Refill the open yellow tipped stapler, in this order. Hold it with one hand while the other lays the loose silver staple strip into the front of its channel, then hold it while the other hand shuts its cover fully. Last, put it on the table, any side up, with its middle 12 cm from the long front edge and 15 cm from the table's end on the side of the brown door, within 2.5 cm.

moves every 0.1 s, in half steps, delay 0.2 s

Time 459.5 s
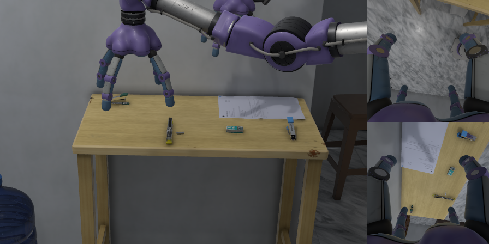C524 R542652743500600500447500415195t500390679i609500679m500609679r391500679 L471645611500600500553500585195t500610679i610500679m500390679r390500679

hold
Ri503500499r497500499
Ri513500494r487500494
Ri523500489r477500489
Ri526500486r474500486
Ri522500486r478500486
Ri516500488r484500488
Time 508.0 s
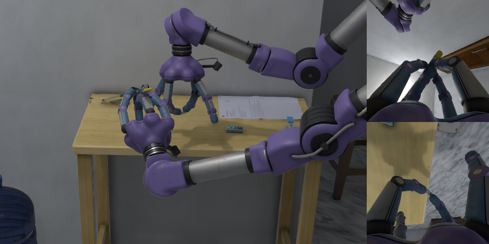C524 R500687676503599485441490420018t500481663i621500674m500519663r371500671 L473652624472451583485587546000t500525679i515500680m499515655r483501681

R466454456495462506500
R469454455495462506500
R468452457495462506500
R468452457495464506500
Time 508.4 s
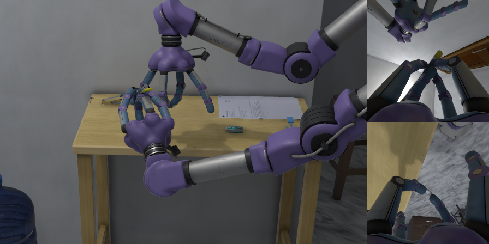C524 R493677666503598482467484407018t500482663i621500674m500519663r371500671 L473652624472451583485587546000t500525679i515500680m499515655r483501681

R464450456495464506500
R456450455493466505500
R448446453493466502500
R440442453493468502500
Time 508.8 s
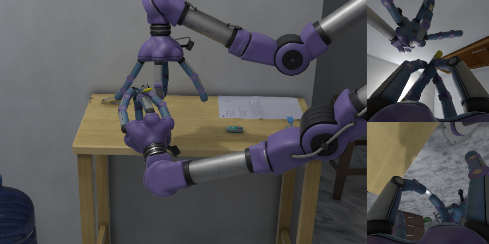C524 R486667657504598479494480402018t500481663i621500674m500519663r371500671 L473652624472451583485587546000t500525679i515500680m499515655r483501681

R439438452492470501500
R445438454493474499500
R451438456494476501500
R465450460495478503500
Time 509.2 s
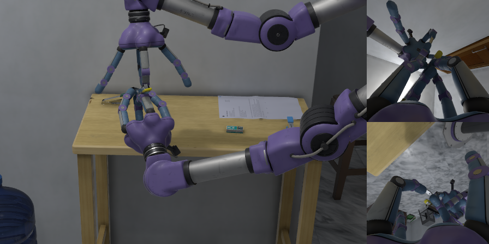C524 R474654646510596475517474405018t500482663i621500674m500519663r371500671 L473652624472451583485587546000t500525679i515500680m499515655r483501681

R478464467498482503500
R490490474499490502500
R496508479499494502500
R501520486
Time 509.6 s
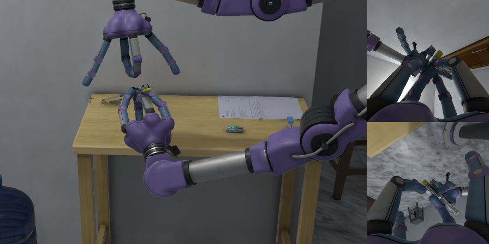C524 R468645638514596475532471410018t500482663i621500675m500519663r371500671 L473652624472451583485587546000t500525679i515500680m499515655r483501681

R503520490
R503516492
R501512496
R500504497
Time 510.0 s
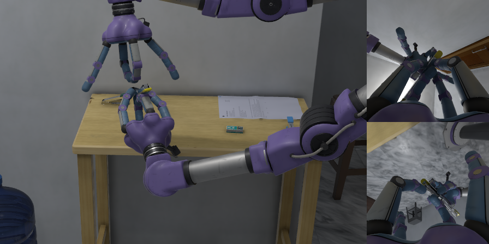C524 R468649635514596474534471410018t500482663i621500675m500519663r371500671 L473652624472451583485587546000t500525679i515500680m499515655r483501681

hold
hold
hold
hold
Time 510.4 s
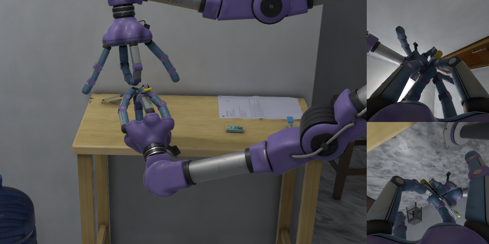C524 R468650635514596474533471410018t500482663i621500675m500519663r371500671 L473652624472451583485587546000t500525679i515500680m499515655r483501681

hold
R500502500
hold
R500502500
R500504500
hold
R501504498
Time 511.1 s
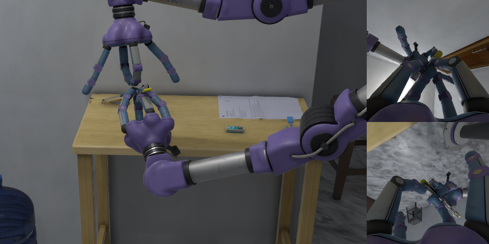C524 R468650635514596474533471410018t500482663i621500675m500519663r371500671 L473652624472451583485587546000t500525679i515500680m499515655r483501681

R500504497
R500506497
hold
R501504498
